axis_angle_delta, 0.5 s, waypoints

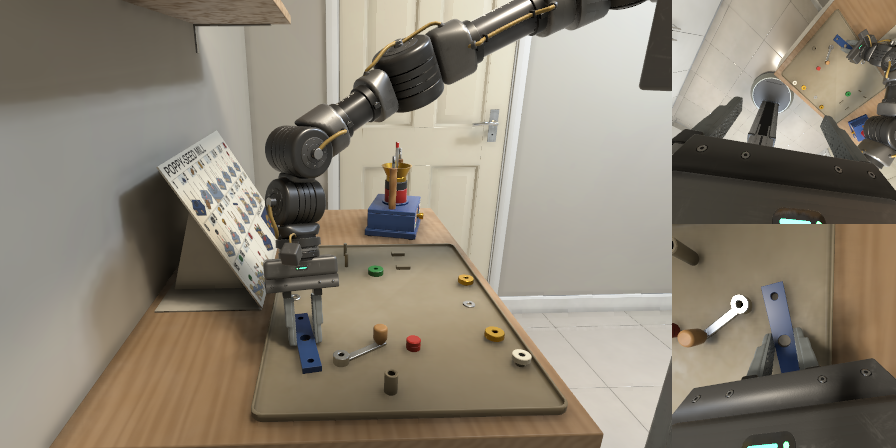R 621 -339 881, 11 32 -94, 95 -33 0, 28. L 455 -49 1431, 0 0 -100, 0 -100 0, 110. Base. Camera 876 193 1275, -48 -81 -34, -86 51 -1

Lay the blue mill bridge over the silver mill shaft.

right position: -2.6 -2.5 3.5; rotation: -0.23 -0.96 -0.16 0.1; gripper: 1.5
left position: 0.0 -0.1 0.0
base: 0.0 0.0 0.0
